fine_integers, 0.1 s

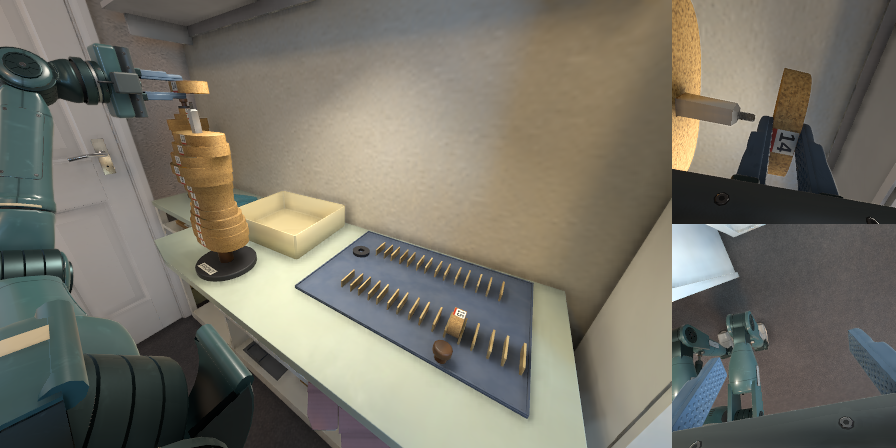R 300 -358 222, 0 0 -100, 0 -100 0, 110. L 310 703 461, 100 8 -1, 1 -1 100, 21. Base. Head 42 26. Camera 98 62 428, 67 60 -44, 67 -74 0
30046,-35823,22165,31407,-10,-10,11000,31045,70349,46090,11873,12682,12756,2090,0,0,0,7338,4531

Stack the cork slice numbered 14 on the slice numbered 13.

30046,-35828,22171,31404,-11,-9,11000,31042,70430,46090,11850,12686,12700,1607,0,2,0,7320,4537
